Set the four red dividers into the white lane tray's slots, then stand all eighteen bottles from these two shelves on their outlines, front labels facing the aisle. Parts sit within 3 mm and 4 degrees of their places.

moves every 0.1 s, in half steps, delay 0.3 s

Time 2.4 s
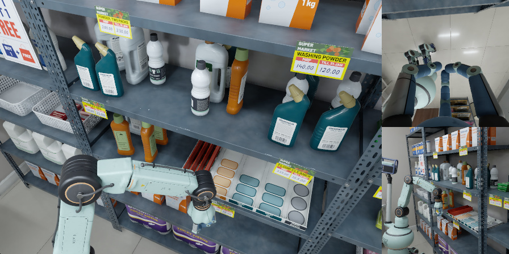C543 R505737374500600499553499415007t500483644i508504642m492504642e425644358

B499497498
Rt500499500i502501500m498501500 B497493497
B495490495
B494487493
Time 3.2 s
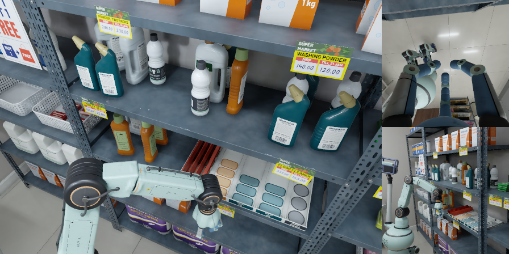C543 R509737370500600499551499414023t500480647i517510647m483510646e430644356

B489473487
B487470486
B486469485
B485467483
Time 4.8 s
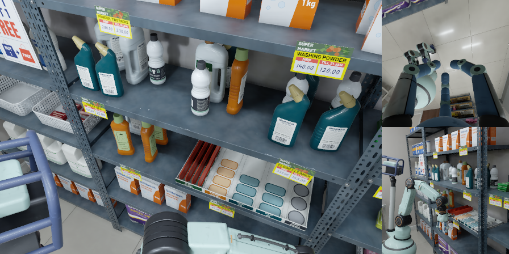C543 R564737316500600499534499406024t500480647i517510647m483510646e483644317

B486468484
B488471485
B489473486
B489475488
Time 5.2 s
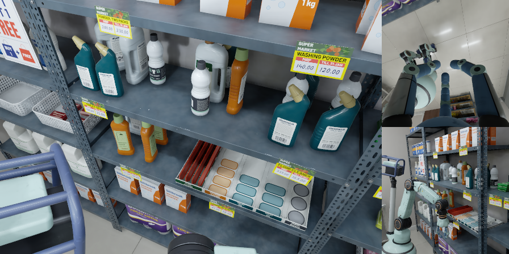C543 R578737297500600499528499404024t500480647i517510647m483510646e496644305

B490477489
B491480490
B493483492
B494486493
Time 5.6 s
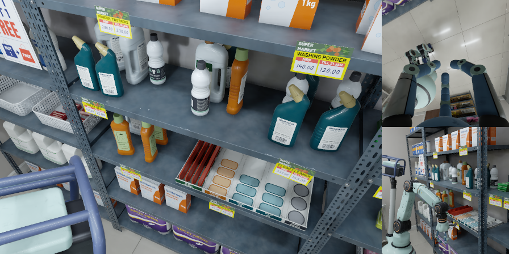C543 R587737286500600499525499403024t500480647i517510647m483510646e506644295

B496489495
B497493496
B498496498
hold
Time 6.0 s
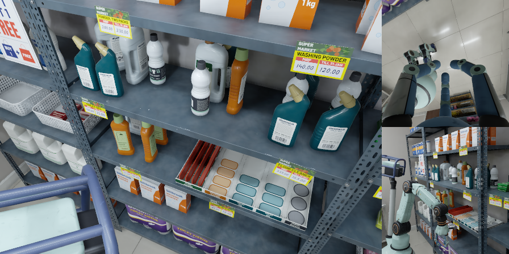C543 R593737276500600499522499402024t500480647i517510647m483510646e512644288

hold
R500500500
hold
hold
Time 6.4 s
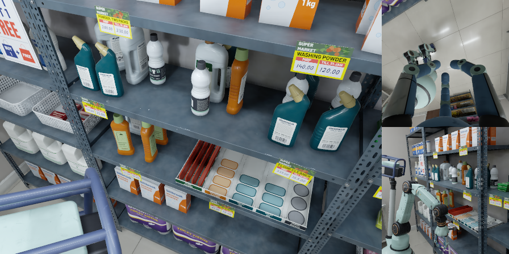C543 R594737274500600499521499402024t500480647i517510647m483510646e514644286

R500498500
R500490500e500490498
R500478500e500476498
R500466500e500464496
R500456502e498460496
R502446502e496458498
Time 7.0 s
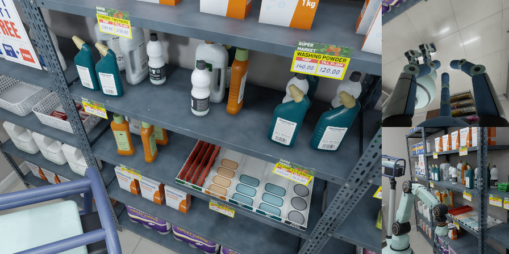C543 R594736274500600499521499402024t500480647i517510647m483510646e514643286

R502450500e498458498
R500454500e498458498
R500458502e498458498
R500458502e500458498
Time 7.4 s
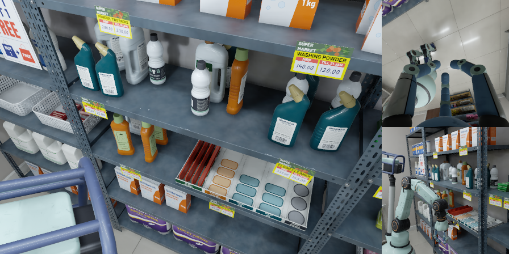C543 R594726274500600499521499402024t500480647i517510647m483510646e513634285

R500460500e500458498
R500460500e500456498
R500462502502500500500e502454498
R502460502e502452496
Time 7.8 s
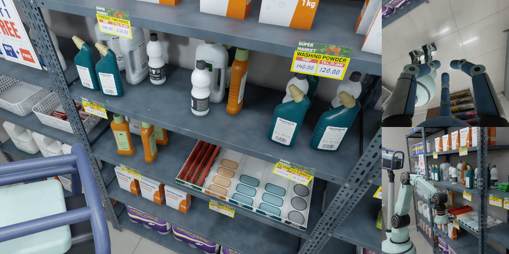C543 R594716275500600499521499402024t500480647i517510647m483510646e513625285

R502460500e502452496
R500460500e502452496
R500468500e502454496
R500478498498500500500e507456495
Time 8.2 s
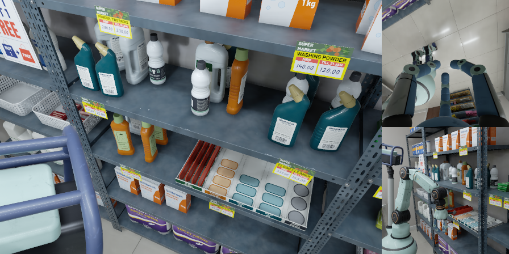C543 R594707275500600500521500402024t500480647i517510647m483510646e513615284

R498490498e504474496
R498498498
hold
hold
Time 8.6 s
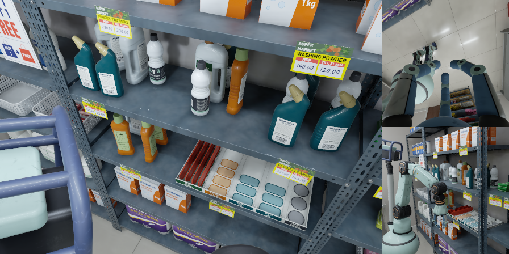C543 R594700274500600500521500402024t500480647i517510647m483510646e514605284

hold
R492510521502498496500
R478522538507498491500
R464532554510496483500
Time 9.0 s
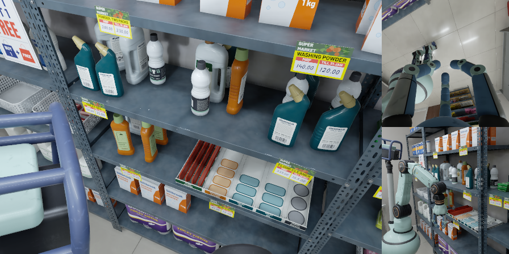C543 R593700273500600499521499402024t500480647i517510647m483510646e514604283

R457538566512494479500
R454538573512494479500
R456534572510492481500
R468524553507494487500
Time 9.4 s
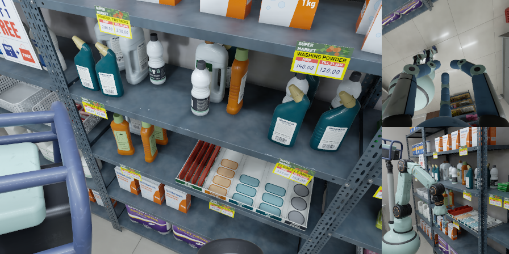C543 R590704281507600503523502403024t500480647i517510647m483510646e508603285

R478516534505496492500
R480514532505494494500
R473518545505490492500
R463524562505486490500
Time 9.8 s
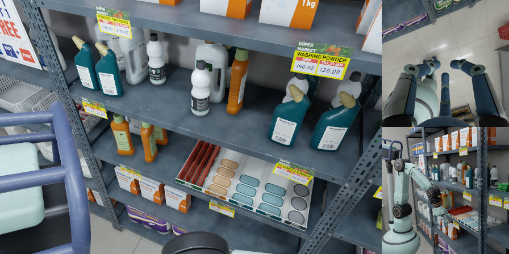C543 R581712296520597511529505404024t500480647i517510647m483510646e498601286

R454528573505484489500
R451530579505482489500
R449532581505478490500
R449530583505476492500
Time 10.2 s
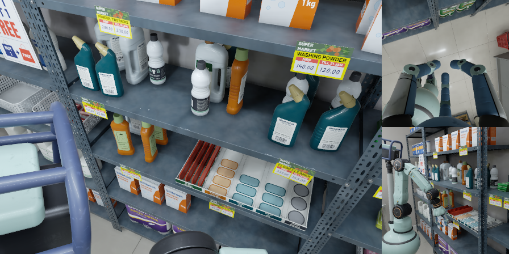C543 R575716306525596515536506407024t500480647i517510647m483510646e494601286

R446530585503474494500
R447528583502474496500
R446528585502474496500
R446528587503474494500
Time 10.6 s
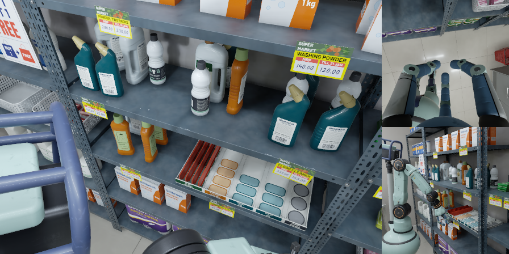C543 R565723325530593522551505414024t500480647i517510647m483510646e493601287

R448526587503474494500
R455520582502478496500
R461516576502482496500
R464514574503482494500
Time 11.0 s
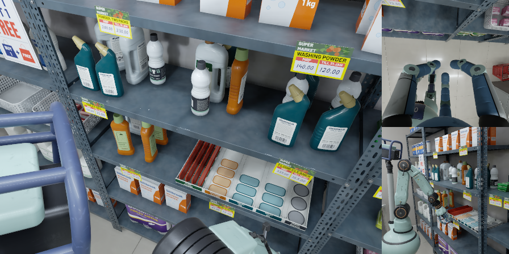C543 R553730343529591529567503425024t500480647i517510647m483510646e498602292

R461516584503482492500
R459518596505482492500
R463518603505482490500
R464516605507484491500
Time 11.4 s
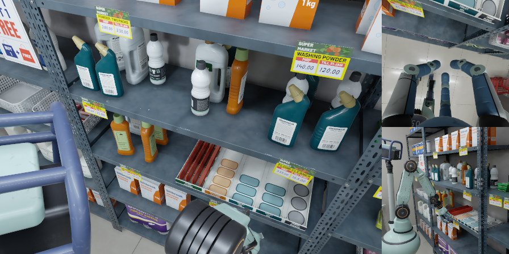C543 R545735359527590535577501436024t500480647i517510647m483510646e502604302

R468514605511486491500
R472512606511488491500
R474510606513490491500
R474508606513492491500
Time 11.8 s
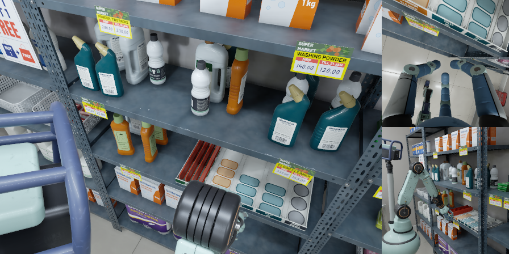C543 R537740381529587541585497447024t500480647i517510647m483510646e503610317

R476506608515492492500
R478504606515494494500
R480504606517494494500
R480502606517494494500
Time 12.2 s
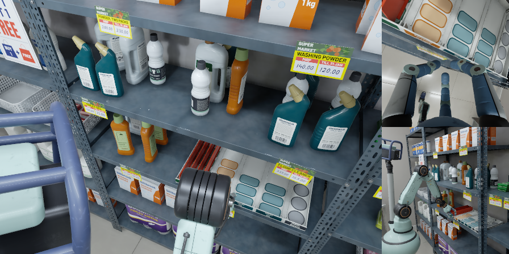C543 R531743404531581550588495453024t500480647i517510647m483510646e502617330

R480500608517496494500
R480498608519498494500
R480498606521498494500
R482496605519496496500
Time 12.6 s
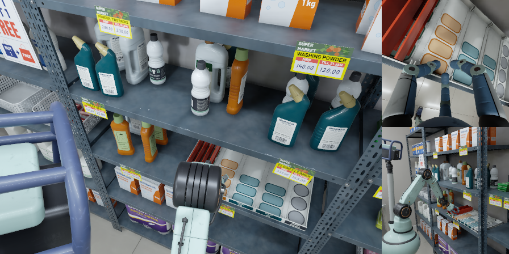C543 R526743428533573560590495456024t500480647i517510647m483510646e499626342

R484496595516496498500
R487494579516498498500
R490496555512498499500
R494496534508498499500
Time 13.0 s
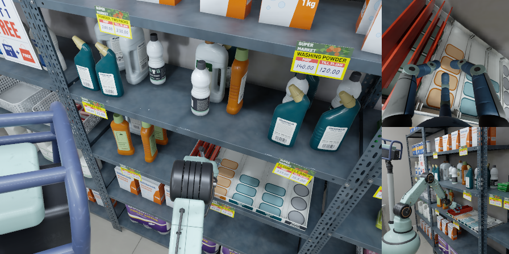C543 R522743451535563569590497457024t500480647i517510647m483510646e496637352

R498498514
hold
R502500500
hold
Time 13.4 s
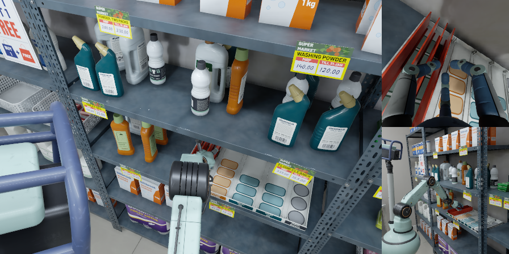C543 R520742465534557575591500458024t500480647i517510647m483510646e495644357

hold
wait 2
R504504502503498506500
R508508505509496513500
R510512505510494515500
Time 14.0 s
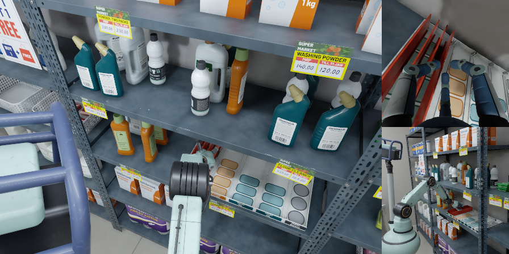C543 R520742465534556575591500459024t500480647i517510647m483510646e495644358

R510512505510492517500
R509512507508492519500
R510512505508494517500
R506516503507496513500
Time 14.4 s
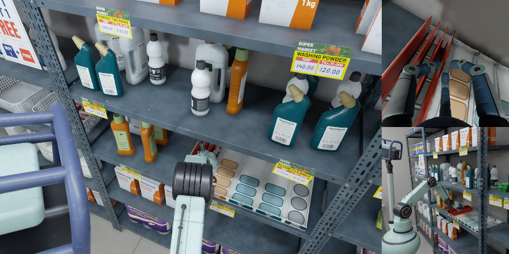C543 R521743466528555579592509461024t500480647i517510647m483510646e498646358

R502522502
R500524502500498502500
R500524500
R500516498
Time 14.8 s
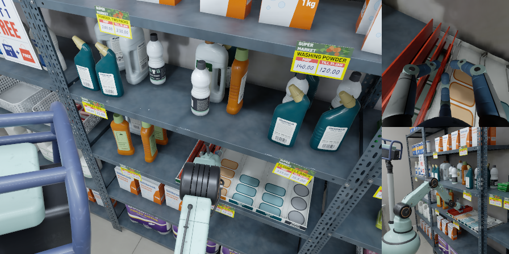C543 R522746467518553583591522466024t500480647i517510647m483510646e502648359

R500506500
hold
hold
Rt500505500i496498500m504498500
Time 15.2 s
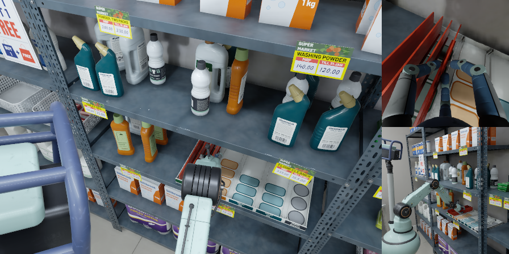C543 R522751467517553583592523467024t500480647i517510647m483510646e503651360

hold
Rt500505500i496498500m504498500
Rt500505500i496497500m504498500
Rt500505500i496497500m504498500
Rt500505500i496497500m504497500
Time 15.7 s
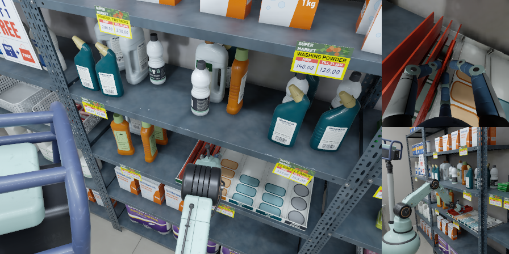C543 R522751467517553583592523467018t500484647i515509647m485509647e503651360

Rt500500499i495497500m505497500
Ri495497500m505496500
Rt500499499i499500499m506496499
Rm506496499
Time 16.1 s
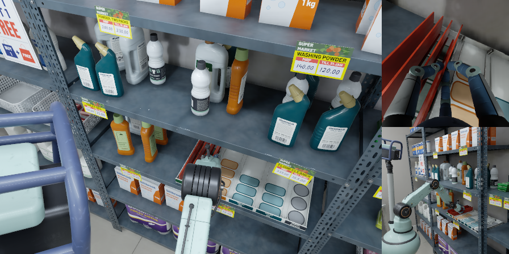C543 R522751467517553583592523467009t500488647i511506647m488507647e503651360

Rt500505498i494497497m506496496
Rt500509496i489494494m510494493
Rt500512494i485492491m513492490
R498498500499502494500
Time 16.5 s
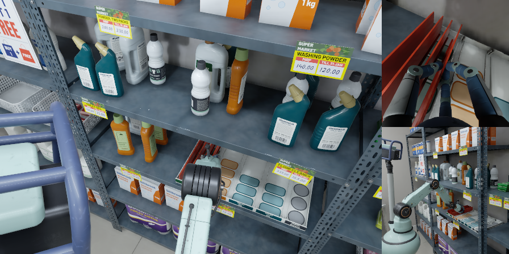C543 R522751467517553583592523467005t500486647i508505646m493505648e503651360

R498498502495504487500
R496498502494506485500
R496500502492506483500t500510495
R496500502492506483500
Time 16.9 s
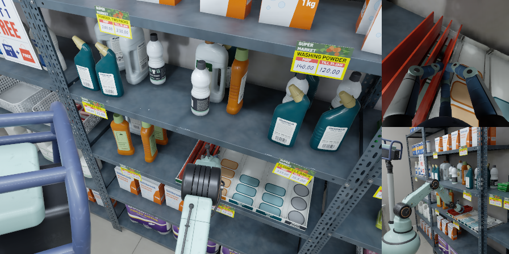C543 R522751467518553583592521466001t500488646i506503645m494504646e502651361

R496498500492506485500
R496492500493504489500
R498486500495504491500
R502474500
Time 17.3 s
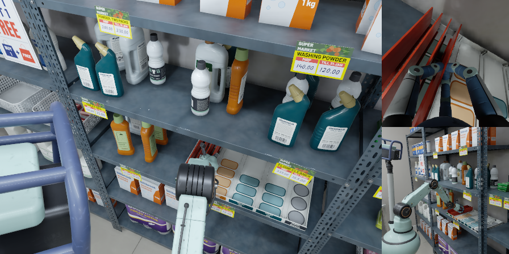C543 R522751467528555579592508462001t500488646i506504645m494504646e498652361

R504464498
R513470493
R523482488
R536494486
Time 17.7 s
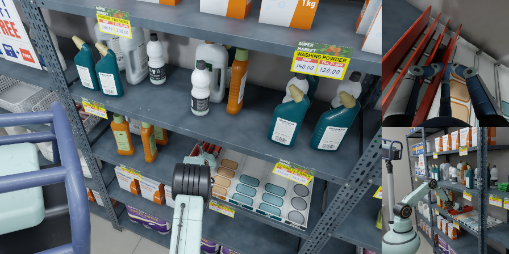C543 R522748467534556576591500459001t500488646i506504645m494504646e496650361

R542500482
R544500481
R547498479
R547500479
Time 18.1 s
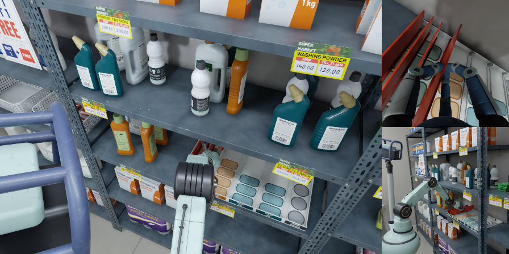C543 R527743465534556576591500459001t500488646i506504645m494504646e499646358

R546500481
R546500481
R544500481
R545500479
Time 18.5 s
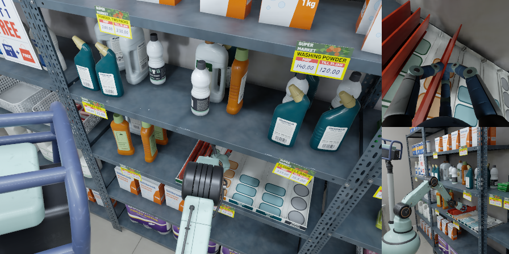C543 R537743461534556576591500459001t500488646i506504645m494504646e504644356

R547500479
R544498481
R544498481
R547500479
